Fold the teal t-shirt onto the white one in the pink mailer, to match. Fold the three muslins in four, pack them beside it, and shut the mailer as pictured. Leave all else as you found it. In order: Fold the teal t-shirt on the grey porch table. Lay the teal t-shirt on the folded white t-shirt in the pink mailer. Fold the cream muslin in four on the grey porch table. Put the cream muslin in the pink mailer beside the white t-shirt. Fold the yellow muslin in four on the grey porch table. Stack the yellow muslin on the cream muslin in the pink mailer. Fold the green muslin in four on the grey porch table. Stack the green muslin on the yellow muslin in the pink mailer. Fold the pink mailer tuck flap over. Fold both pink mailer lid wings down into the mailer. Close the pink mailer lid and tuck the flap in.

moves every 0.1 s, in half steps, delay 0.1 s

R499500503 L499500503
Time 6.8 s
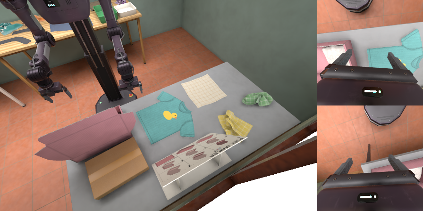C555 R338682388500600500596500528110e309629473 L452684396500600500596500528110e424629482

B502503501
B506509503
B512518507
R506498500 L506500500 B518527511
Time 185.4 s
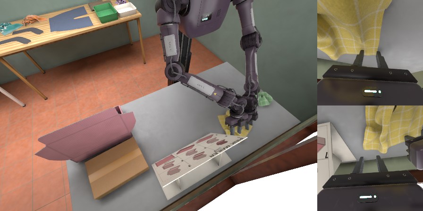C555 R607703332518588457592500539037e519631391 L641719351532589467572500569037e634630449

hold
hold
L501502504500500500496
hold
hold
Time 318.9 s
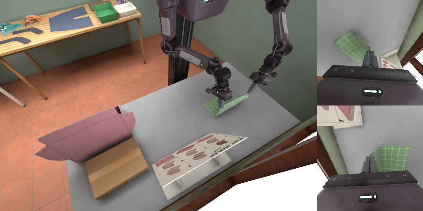C555 R591689371517593467457537582002e514630447 L642689397463583458512460409002e672597493

hold
hold
R491506516495500498500 L491506516495504493500
R481514530492500496500 L484514531491506488500
R477520542490500495500 L479518542490508484500
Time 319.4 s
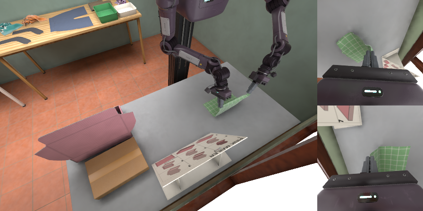C555 R590691373518592465457539581002e513630448 L641691399465583457509458410002e672597494

R478522544487500494500 L478522544489508483500
R476526541487500494500e466496542 L479526542488506483500
R479526535487500494500 L480526537488506485500
R481530535489500493500 L481528535490506489500
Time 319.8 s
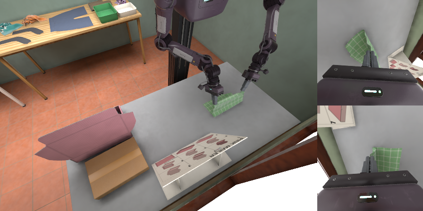C555 R585696382522587457459548577002e504629456 L636696408472583452499450413002e672597502

R482532532489500493500 L483530534488506490500
R482534532489500493500 L483534534488506490500
R484536531489500493500 L484536531488506491500
R483536530490500495500 L485536529486504492500
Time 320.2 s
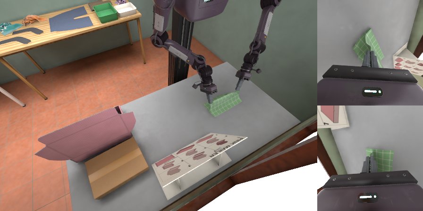C555 R581703389527582450462557573002e498628462 L632703415476581446491443418002e671599508

R483540530490500495500 L483538530486504490500
R483544530487500494500 L483544530486502490500
R483546530487500494500 L485546529486502490500
R485538524492500495500 L487538524486502492500
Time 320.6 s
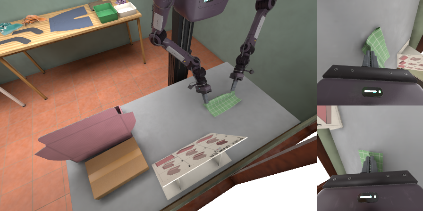C555 R578712395530576443464565568002e496626465 L629712422480576439485436425002e666603511

R490528519494500496500 L491528516489500493500
R495516510 L495516510
hold
R498500501 L500500500
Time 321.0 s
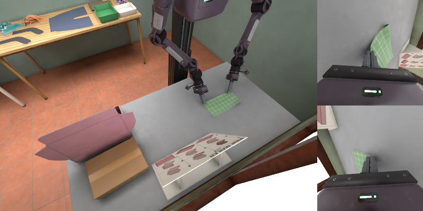C555 R576718398532573440466568565002e496626466 L628718425483573434482432429002e662608512

hold
R498500501500500500505 L498498501500500500510
L498498501500500500505
R498498501498500501506 L500500500500500500506
L500500500
R500500500500500500507
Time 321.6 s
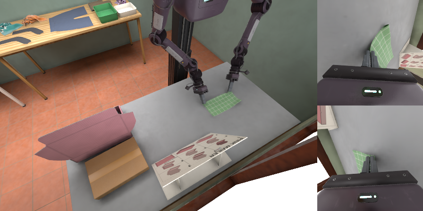C555 R576718398532573440466568565002e496626466 L628718425483573434482432429010e662608512

R500500500
R498500501500500500503 L498498501500500500505
hold
R498498501500500500503 L498498501499500498503
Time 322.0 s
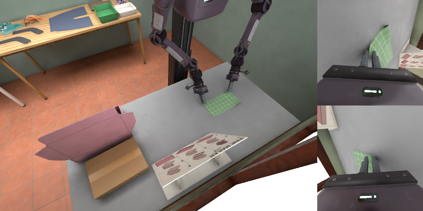C555 R576718398531573440466568565011e496626466 L628718424482573434482432429010e662607512

hold
L499500503500500500500
R497498503 L499498503
R496496506500500500504 L500496506500500500504
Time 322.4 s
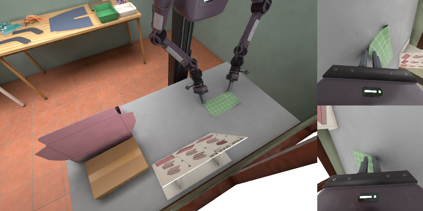C555 R576717398531573440465568565014e496626466 L628717425483573434482432429013e662607512

R495496510 L502494510
R493494515 L504492516
R492490518 L504492518
R489490517499500498504 L505492519500500500504
